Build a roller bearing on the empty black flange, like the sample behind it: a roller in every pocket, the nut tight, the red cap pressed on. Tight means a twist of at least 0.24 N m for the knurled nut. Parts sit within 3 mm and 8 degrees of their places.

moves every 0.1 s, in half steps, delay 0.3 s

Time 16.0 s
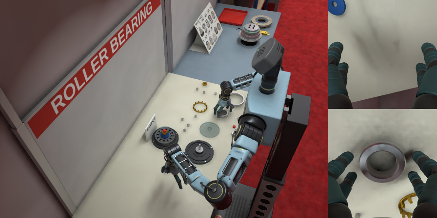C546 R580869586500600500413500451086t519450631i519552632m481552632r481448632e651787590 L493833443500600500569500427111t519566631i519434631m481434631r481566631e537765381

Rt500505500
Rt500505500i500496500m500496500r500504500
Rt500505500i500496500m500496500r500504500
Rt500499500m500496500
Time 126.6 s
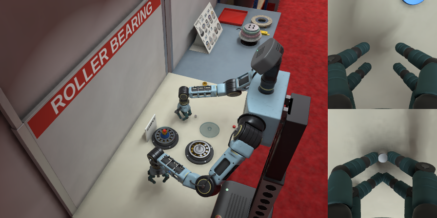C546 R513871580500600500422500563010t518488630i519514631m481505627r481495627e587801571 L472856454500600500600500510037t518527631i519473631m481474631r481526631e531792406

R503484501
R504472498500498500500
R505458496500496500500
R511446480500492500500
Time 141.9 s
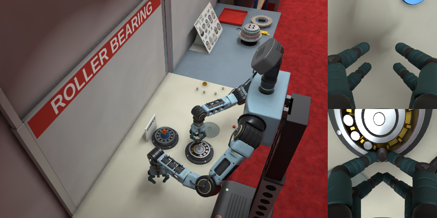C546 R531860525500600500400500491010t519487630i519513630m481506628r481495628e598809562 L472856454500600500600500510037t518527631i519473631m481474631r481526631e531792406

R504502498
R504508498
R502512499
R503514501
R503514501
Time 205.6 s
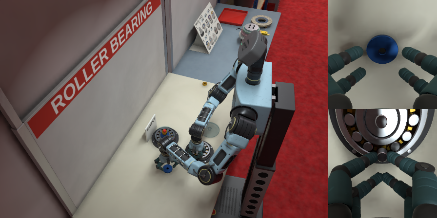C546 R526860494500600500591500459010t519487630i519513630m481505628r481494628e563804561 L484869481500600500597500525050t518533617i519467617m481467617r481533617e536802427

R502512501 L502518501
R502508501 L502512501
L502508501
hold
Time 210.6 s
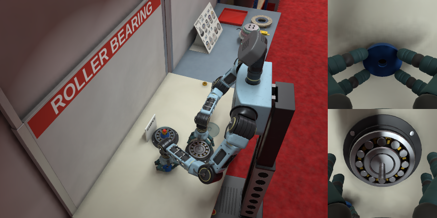C546 R536859515499600499591501459112t518423624i519575625m481574625r481426625e570806581 L483873481500600500597500525035t519526611i519474612m481474612r481526612e537803428

R555514612 L563444535500506500500e507500488
R551514605 L580456543499506498500
R545516592 L592466550499506498500
R537520575 L597472553499506498500
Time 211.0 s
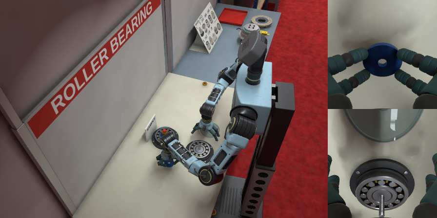C546 R545861534499600499591501459112t518421623i519578623m481579623r481421623e582802599 L488863484499600500597501523035t519526611i519474612m481474612r481526612e537803426

R528524552 L599476554
R517524533 L599476554500506500500
R510518516 L597476553
L592476550501506498500
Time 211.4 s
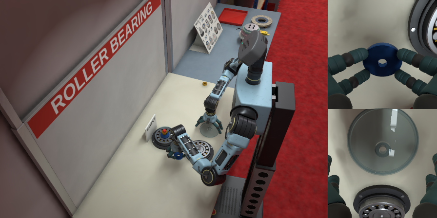C546 R552864549499600499591501459112t518421623i519578623m481579623r481421623e592794612 L502857492499600500598501519035t519526611i519474612m481474612r481526612e540804425

L585480546501506498500
L577482542499506498500
L568486538
L560494532500504500500
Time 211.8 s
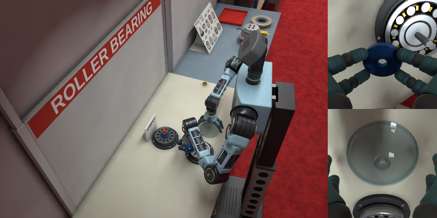C546 R553867553499600499591500459112t518421623i519578623m481579623r481421623e595792614 L518853501500600500599500516035t519526611i519474612m481474612r481526612e544807429

L548504525500504500500
L535512515
L521512509501502498500
hold
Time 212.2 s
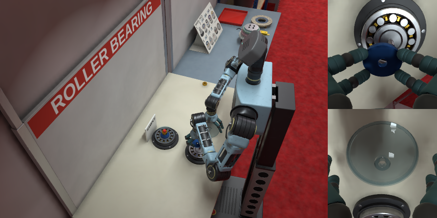C546 R553867553499600500591500459112t518421623i519578623m481579623r481421623e595792614 L530851508500600500599500513035t519526611i519474612m481474612r481526612e547810434

hold
hold
hold
hold
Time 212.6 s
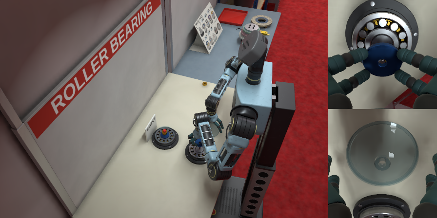C546 R553867553499600500591500459112t518421623i519578623m481579623r481421623e595792614 L533853510500600500599500512035t519526611i519474612m481474612r481526612e549811436

L501500496
R501500496
hold
hold
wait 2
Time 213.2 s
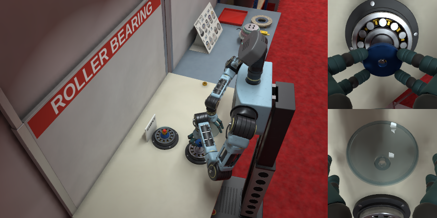C546 R553867553499600500591500459112t518421623i519578623m481579623r481421623e595792614 L533853509501600500599499512035t519526611i519474612m481474612r481526612e549811435

R502502499
R502506499
R502510499 L501500498
R502512499
R502512499502500499500 L499502498
R501514498
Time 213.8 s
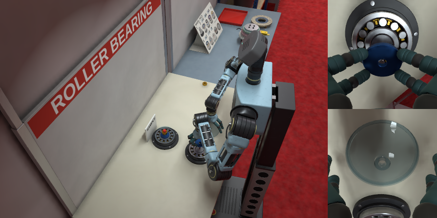C546 R553868552499600500591500459112t518421623i519578623m481579623r481421623e595792613 L533853509501600500599499512035t519526611i519474612m481474612r481526612e549811435

R499514498 L499502498
R500514500 L501502498
R502510499 L501506498
R502510499 L501510498
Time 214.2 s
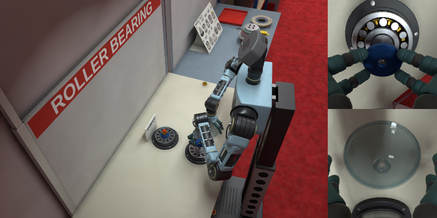C546 R553870552500600500591500459112t518421623i519578623m481579623r481421623e595793613 L533853509501600500599499512035t519526611i519474612m481474612r481526612e549811435

R501508498 L501512498
R501508498 L501514498
R501506498 L502514499
L502514499501500502500
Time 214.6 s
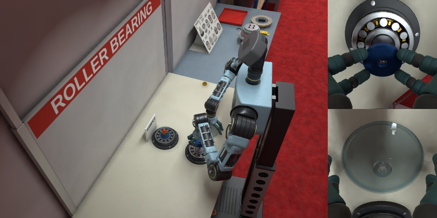C546 R553872553500600500591500459112t518421623i519578623m481579623r481421623e595794612 L533854509501600500599499512035t519526611i519474612m481474612r481526612e549811435

R502502499 L502514499
L501514498
R502502499 L501514498
L502512499
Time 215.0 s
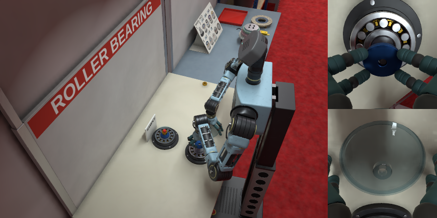C546 R553874552500600500591500459112t518421623i519578623m481579623r481421623e595794612 L533857509500600500599500512035t519526611i519474612m481474612r481526612e550811435

L502512499
L502512499
L501514498
L501514498
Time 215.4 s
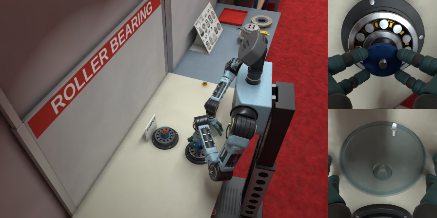C546 R553874553500600500591500459112t518421623i519578623m481579623r481421623e595794612 L533860509500600500599500512035t519526611i519474612m481474612r481526612e550811435

L501514498
L501514498
L502514499
L502514499
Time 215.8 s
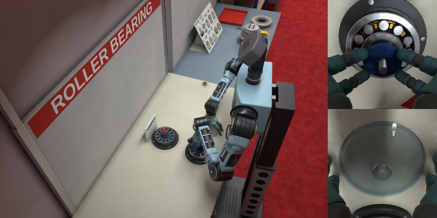C546 R553874553500600500591500459112t518421623i519578623m481579623r481421623e595794612 L533862509500600500599500512035t519526611i519474612m481474612r481526612e551811435

L502512499
L501512498
L501512498
L501510498e494496500
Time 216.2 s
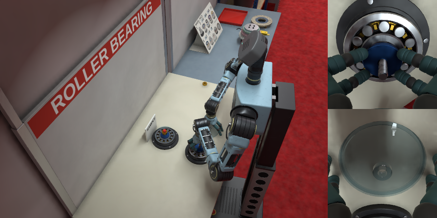C546 R553874553500600500591500459112t518421623i519578623m481579623r481421623e595794612 L533864509500600500599500512035t519526611i519474612m481474612r481526612e551811435

hold
hold
hold
Rt500504503i500496503m500496503r500505503 L500498500t500497499i500505498m500505497r500494497
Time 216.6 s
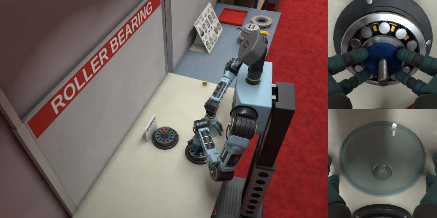C546 R553874553500600500591500459112t518421623i519578623m481579623r481421623e595794612 L533867509500600500599500512035t519526611i519474612m481474612r481526612e551811435

L500496500t500499500i500502499m500502499r500498499
Rt500505503i500496503m500495503r500505503 Lt500501501i500499501m500499501r500501501
Rt500505503i500495503m500495503r500504503 L502494499t500502502i500496503m500496504r500504504
Rt500505503i500495503m500495503r500504503 L501492498t500506505i500493506m500492507r500508507
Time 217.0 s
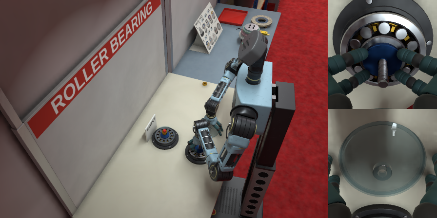C546 R553874553500600500591500459112t518423624i519577624m481577624r481423624e595794612 L533867509500600500599500512035t519526611i519474612m481474612r481526612e551811434

Ri500495503r500504503 L501488498t500510508i500490507m500490507r500509507
Rt500504503i500496503m500496503r500505503 L501480498t500509506i500491505r500508504
Rt500504503i500495503m500496503r500506503 L501474498i500494503m500495502
Rt500499500i500499500m500495503r500501501 L502478499
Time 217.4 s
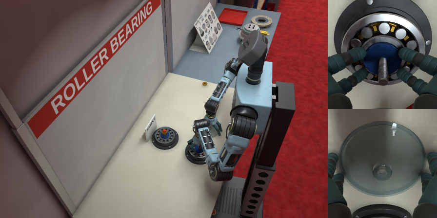C546 R553874553500600500591500459112t518429628i519572628m481572628r481428628e595794612 L532866509500600501599500512044t519530615i519470616m481469617r481532617e550811434

Rt500504501i500493502m500493502r500507502
Rt500509503i500486505m500487504r500514505 Lt500501500m500499500
Rt500514504i500480506m500481505r500521506
hold
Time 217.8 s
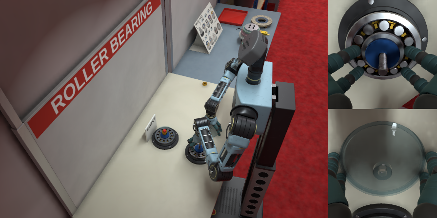C546 R553874552500600500591500459112t518429629i519571629m481571629r481429629e595794612 L533862509500600501599500512058t519537620i519463620m481463620r481537620e550811434

hold
R502498499i500481506 L492496479
R502494499 L484496457498500501500
R501486498 L473494429
R501478496 L465492406
R501466496 L458490387
